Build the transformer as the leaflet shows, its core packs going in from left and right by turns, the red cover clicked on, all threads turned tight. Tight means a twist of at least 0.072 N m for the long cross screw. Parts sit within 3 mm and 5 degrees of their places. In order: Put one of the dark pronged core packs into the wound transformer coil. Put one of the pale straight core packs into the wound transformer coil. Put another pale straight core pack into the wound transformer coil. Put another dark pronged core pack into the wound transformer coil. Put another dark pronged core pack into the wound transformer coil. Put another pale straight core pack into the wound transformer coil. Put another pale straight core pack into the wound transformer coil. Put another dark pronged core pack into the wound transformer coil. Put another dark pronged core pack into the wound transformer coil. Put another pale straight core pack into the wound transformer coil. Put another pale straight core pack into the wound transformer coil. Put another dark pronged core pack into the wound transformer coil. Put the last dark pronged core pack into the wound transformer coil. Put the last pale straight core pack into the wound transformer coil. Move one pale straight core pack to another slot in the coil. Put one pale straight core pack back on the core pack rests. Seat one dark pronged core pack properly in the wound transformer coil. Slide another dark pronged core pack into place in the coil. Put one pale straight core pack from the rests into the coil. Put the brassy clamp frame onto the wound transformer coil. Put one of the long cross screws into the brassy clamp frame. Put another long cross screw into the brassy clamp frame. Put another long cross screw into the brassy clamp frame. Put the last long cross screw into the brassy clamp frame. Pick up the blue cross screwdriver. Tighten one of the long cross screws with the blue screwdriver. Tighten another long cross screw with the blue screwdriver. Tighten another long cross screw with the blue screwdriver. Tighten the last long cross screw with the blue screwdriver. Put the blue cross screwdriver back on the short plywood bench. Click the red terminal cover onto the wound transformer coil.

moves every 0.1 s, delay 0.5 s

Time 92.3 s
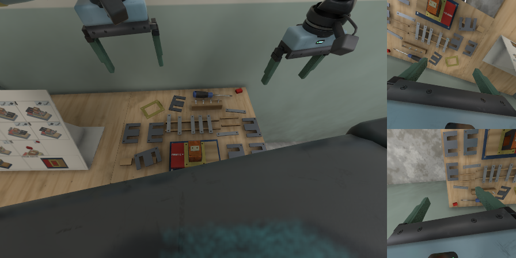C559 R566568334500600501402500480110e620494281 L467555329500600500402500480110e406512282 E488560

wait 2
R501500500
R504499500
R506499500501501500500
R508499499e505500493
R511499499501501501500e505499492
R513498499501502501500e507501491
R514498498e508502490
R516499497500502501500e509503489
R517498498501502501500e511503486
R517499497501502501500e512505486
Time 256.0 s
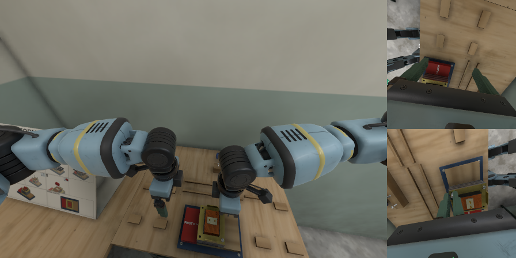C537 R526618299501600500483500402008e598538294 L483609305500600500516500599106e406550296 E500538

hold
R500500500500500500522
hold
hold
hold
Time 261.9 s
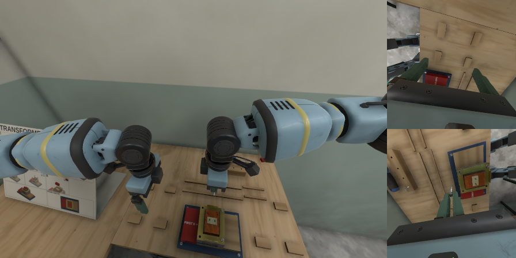C537 R516603306500600500483500402008e591530296 L468609307500600500516500599106e393549289 E500538

R493515487
R497518494
R499516498e496506502
R500512500
hold
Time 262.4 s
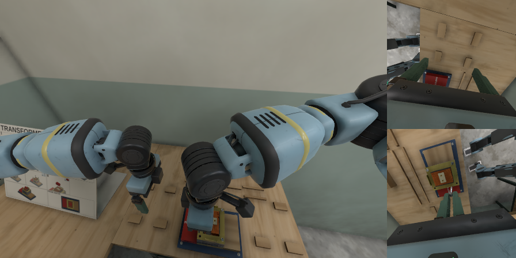C537 R506603285500600500483500402008e579528299 L468610307500600500516500599106e393550289 E500538

R500501500
hold
hold
hold
R501503499
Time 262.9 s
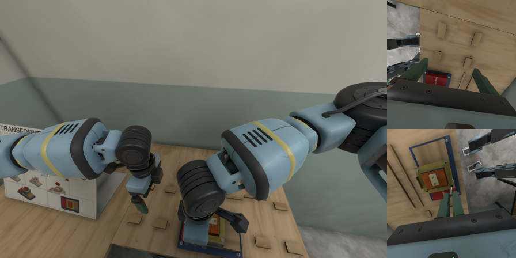C537 R504610283500600500483500402008e575531300 L468609307500600500516500599106e393550289 E500538

R501506498
R501507498
R500505499
R500503500
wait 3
R500505500
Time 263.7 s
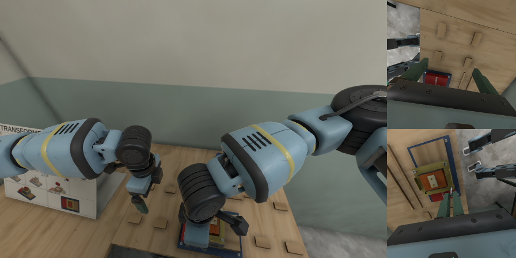C537 R505613282500600500483500402008e575533300 L468609307500600500516500599106e393550289 E500538

R500509500
R500510500
R500510500
R500510500
R500510500
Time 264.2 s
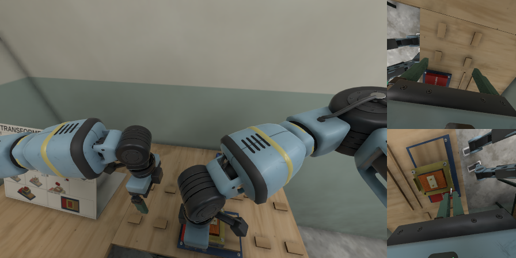C537 R505613282500600500483500402008e575533301 L468609307500600500516500599106e393550289 E500538

R500509500
R500507500
R500504500
hold
hold
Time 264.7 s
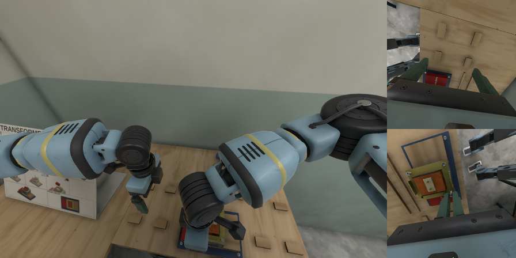C537 R505619282500600500483500402008e574537301 L468609307500600500516500599106e393550289 E500538

R500500500500500500522
hold
hold
hold
R500498500
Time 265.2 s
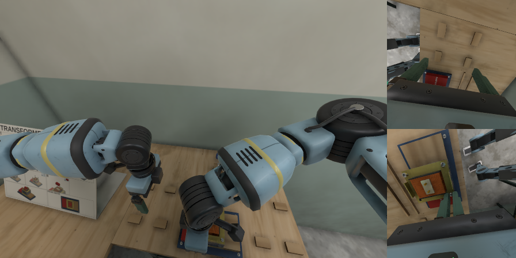C537 R505621282500600500483500402008e574539301 L468609307500600500516500599106e393550289 E500538

R500489500
R500480501
R502475507e507481497
R506477516
R510487529
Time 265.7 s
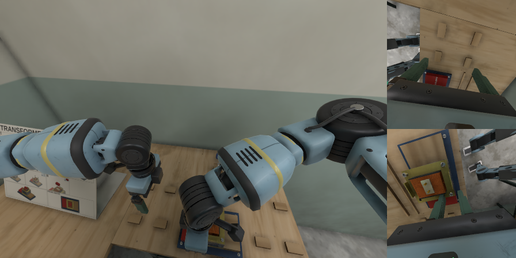C537 R505621282500600500483500402030e574539301 L468609307500600500516500599106e393550289 E500538

R515500539
R517507545
R518509548
R518509548e511507498
R518509549e509505498
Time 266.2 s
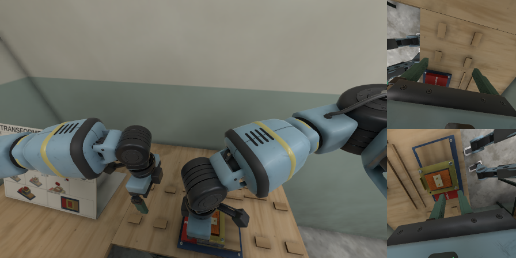C537 R506611287500600500483500402030e577532300 L468609307500600500516500599106e393550289 E500538

R517509549501501500500e505507499
R517509549e503510500
R517510547e500511501
R517509547500500500500e496512502
R516508545e492511503
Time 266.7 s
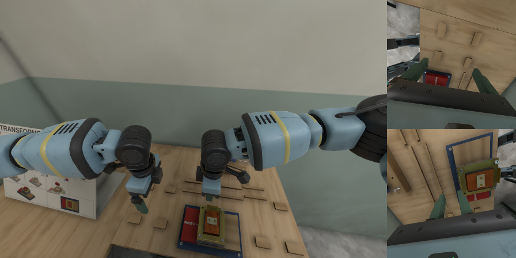C537 R516614312500600500483500402030e587535298 L468609307500600500516500599106e393549289 E500538

R514508540e490510503
R510506530
R506503519
R503502508
hold
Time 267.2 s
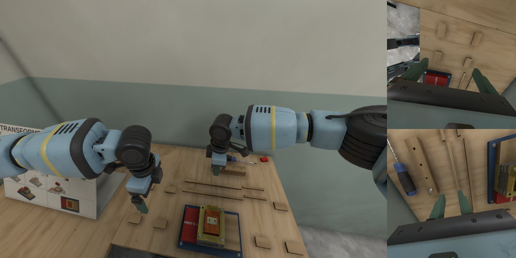C537 R526619339500600499482500402030e587541299 L468609307500600500516500599106e393549289 E500538

hold
R500499500
hold
hold
hold
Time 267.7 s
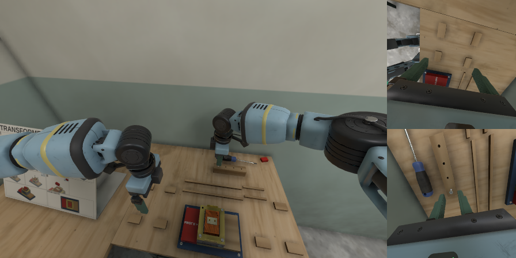C537 R530622350500600500482500402030e583545300 L468609307500600500516500599106e393549289 E500538

R499506501
R498512501
R498514501
R500511501
R500506500
hold
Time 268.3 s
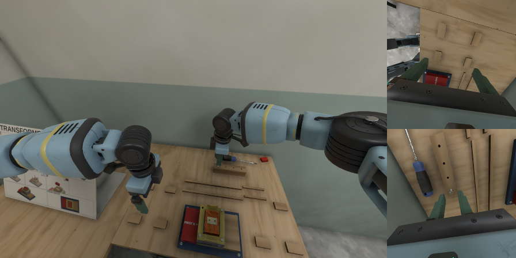C537 R530621350500600500482500402030e583545300 L468609307500600500516500599106e393549289 E500538

hold
hold
hold
R501500500500501500478
hold
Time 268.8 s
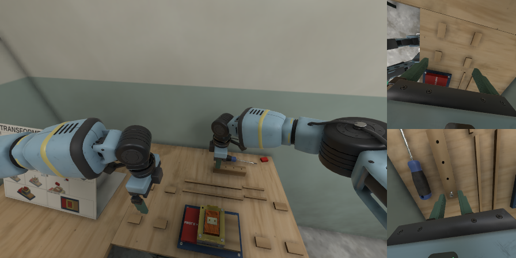C537 R529627351500600500482500402030e582548300 L468609307500600500516500599106e393549289 E500538

R500500500
hold
R500495500
R500486500500500500497
R500479500
R500476500e503484499
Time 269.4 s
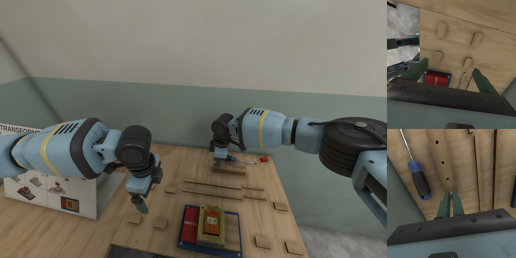C537 R529627351500600500481500402008e582548300 L468609307500600500516500599106e393549289 E500538

R500475498e503483499
R499473496e505484498
R498478489e508486497
R496488479e511489496
R495496472e511492496
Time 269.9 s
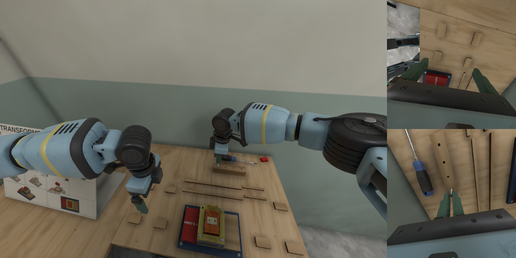C537 R529620351500600500481500402008e583546300 L468609307500600500516500599106e393549289 E500538

R494500470
R492500469
R489500467
R485498464
R480497461500499500500e496491500
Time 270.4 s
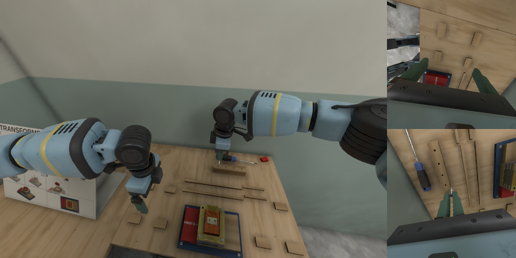C537 R528610344500600500481500402008e587537299 L468609307500600500516500599106e393549289 E500538

R477496459e489490502
R476497458e486493503
R477497460e486495503
R480497466e486496503
R485501474e488499503
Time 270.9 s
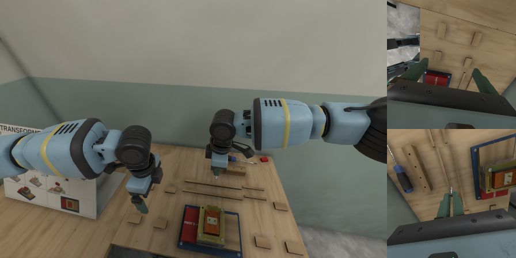C537 R522609325500600500481500402008e590535297 L468609307500600500516500599106e393550289 E500538

R492507485e493502502
R496507493
hold
hold
hold
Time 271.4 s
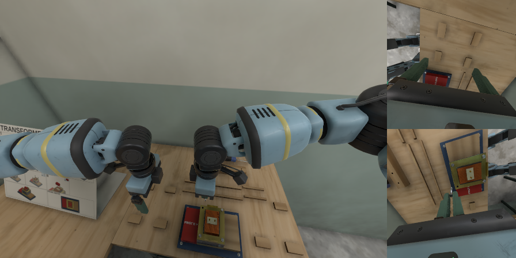C537 R510608305500600501482501402008e584531299 L468609307500600500516500599106e393549289 E500538

hold
hold
R500504501
R500507501500500499500
R500507501
R500505500
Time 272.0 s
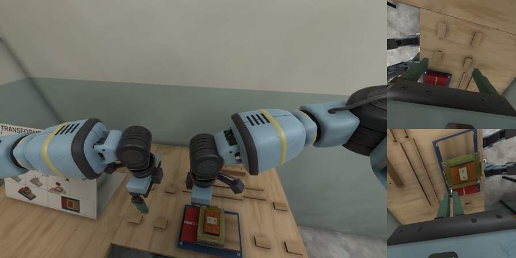C537 R508610302500600500482500402008e581532299 L468610307500600500516500599106e393550289 E500538

hold
hold
hold
R499504500
R500509500
R500511500
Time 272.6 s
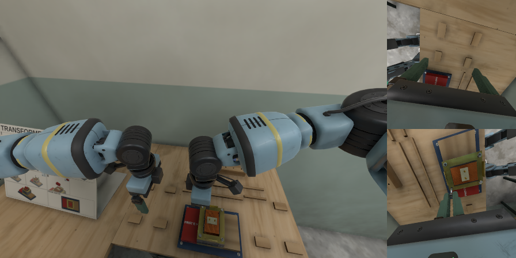C537 R508613303501600500482500402008e580534300 L468610307500600500516500599106e393550289 E500538

R500510500
R500510500
R500510500
R500509500
R500507501
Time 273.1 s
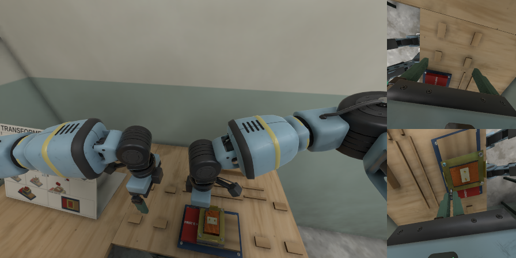C537 R508616302501600500482500402008e580535300 L468610307500600500516500599106e393550289 E500538

R500504501
hold
hold
hold
R500500500500500500539
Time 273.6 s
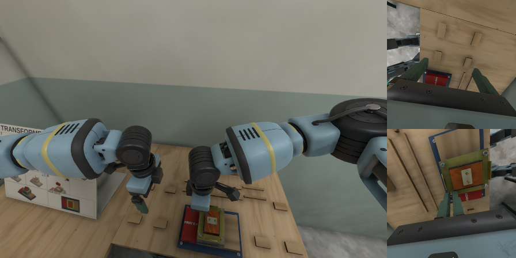C537 R508621302501600500482500402008e579539301 L468610307500600500516500599106e393550289 E500538

hold
hold
hold
hold
hold
R501494501 L498496500
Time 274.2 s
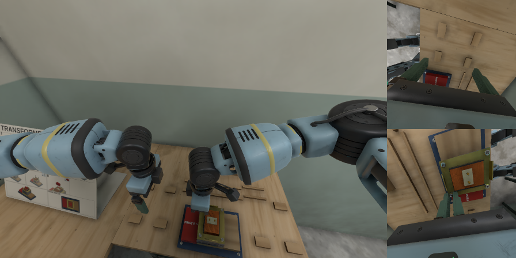C537 R508622303501600500482500402016e579539301 L468610307500600500516500599106e393550289 E500538

R502483503 L495490501
R506480512 L488491502
R512487525501500500500e511490497 L480501503
R518497538503501500500e512496497 L478508503
R522504546503501499500e511503498 L483508502
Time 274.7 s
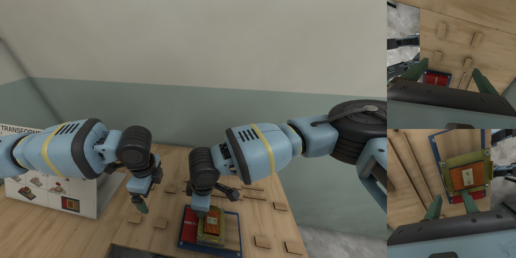C537 R508621303501600500482500402047e579539301 L468610307500600500516500599106e393550289 E500538

R523508550503501499500e510507498 L491504502
R524510549503501500500e508509499
R524509550504501500500e506508499 L499500501
R524511550504502499500e502511500
R523509551504502499500e498510501
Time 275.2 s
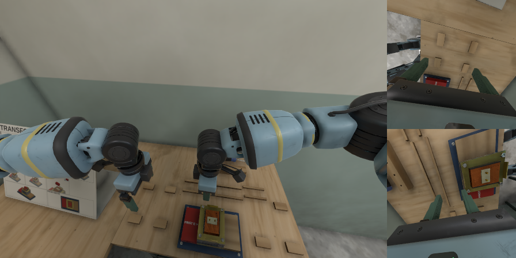C537 R514615315501600503481503402047e584535299 L460608308500600500516500599106e387549285 E500538

R523510549503501500500e495512502
R522509546503501500500e493513502
R519508542504501500500e490512503
R513511529
R507514516
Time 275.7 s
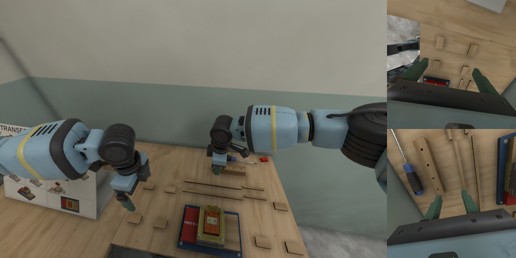C537 R527620343502600509478509403047e587540299 L458609309500600500516500599106e385549283 E500538

R501511506
R500506501
hold
hold
hold
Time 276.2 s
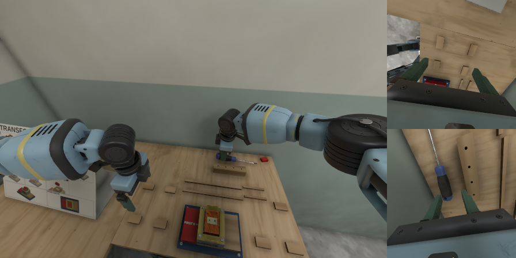C537 R538625363503599513477513404047e583546300 L458609309500600500516500599106e385549283 E500538

hold
R500500503504501499500
R499500505507501498500
R500502506507500498500
R500507507506500499500
R501514506
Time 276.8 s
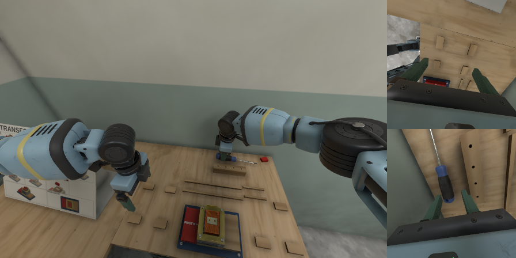C537 R538628364503599513477513404047e582549300 L458609309500600500516500599106e385549283 E500538

R501518505
R501516504
R500512503
R500507501
hold
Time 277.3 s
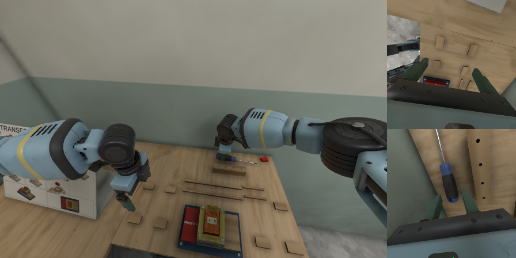C537 R538630367505597523477524406047e582549300 L458609309500600500516500599106e385549283 E500538

hold
hold
R500500500500500499460
R500500500500500499460
R500500500500500500460
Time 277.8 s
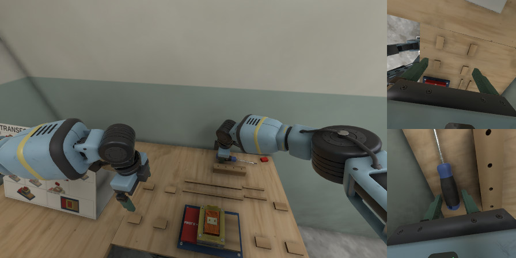C537 R538636369505597523477524406047e580554300 L458609309500600500516500599106e385549283 E500538

R500500500500500500466
hold
hold
R500494500
R500483500e504487500
R499473499501503501500e506480500
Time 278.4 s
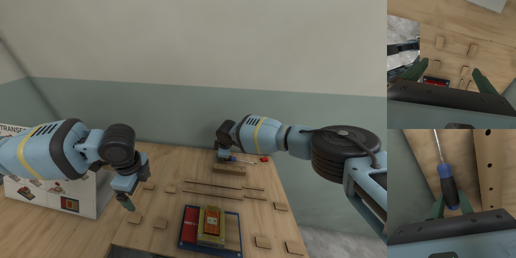C537 R538636369506597523477524406033e579554300 L458609309500600500516500599106e385549283 E500538

R498469496502507503500
R495471492504514506500
R492478487506523509500
R489484484507528511500
R489486482508531511500e513486495
R489486481508532512500e510486496
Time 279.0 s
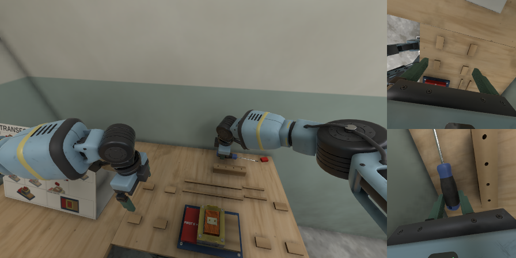C537 R538630368506597524475525406033e581549300 L458609309500600500516500599106e385549283 E500538

R489485481508532513500
R489486482508533513500
R489485482508533512500
R490486482508532512500e499496500
R490486482508531512500e498495500
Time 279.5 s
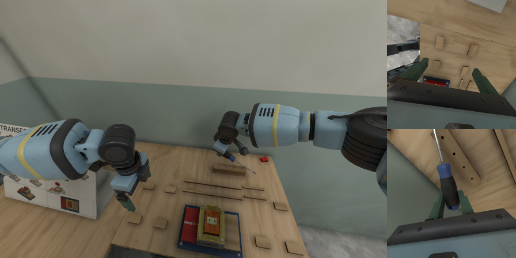C537 R534618361502594534435527429033e589541298 L458609309500600500516500599106e385549283 E500538

R492494484507527511500e494501502
R494505488505521508500
R496515492503513505500
R498516497502506503500
R500513499500502501500
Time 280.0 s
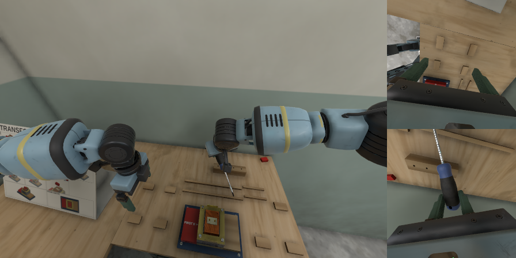C537 R527610351504588546402513484033e592537297 L458609309500600500516500599106e385549283 E500538

R500506500
hold
hold
R499503495500500500505
R499505491
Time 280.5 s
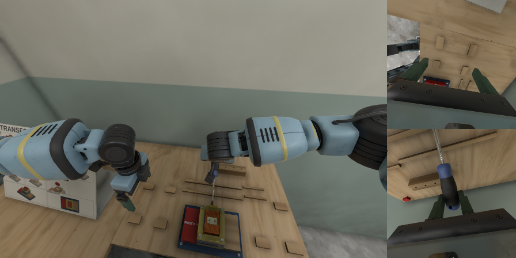C537 R525613345509585552401500517033e589541298 L458609309500600500516500599106e385549283 E500538

R499504490
R499499489500500500500
R497494485495500501500
R496490481490500501500e502490499
R496487477488500502500e503488498
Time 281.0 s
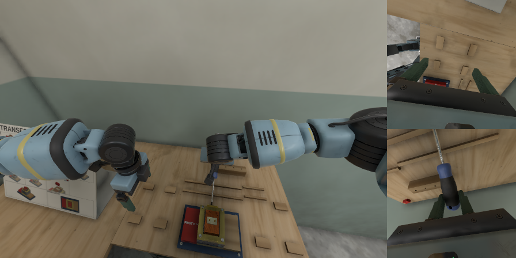C537 R524615345509586551402500518033e589542298 L458609309500600500516500599106e385549283 E500538

R496486475488500502500e503490498
R495487473487499502500e504492498
R495488473486499502500e503493498
R495490471486500502500
R496492471487500502500
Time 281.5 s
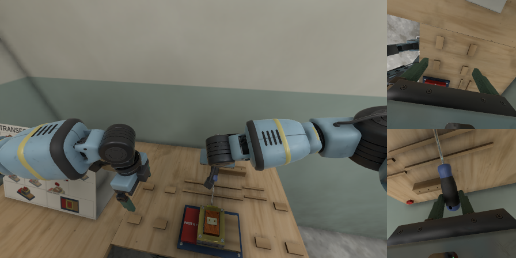C537 R524612340509587548402500518034e590540297 L458609309500600500516500599106e385549283 E500538

R496494470487500502500
R496495470486500502500
R495498469486500502500
R495500470487500502500
R496503473488499502500e501502500
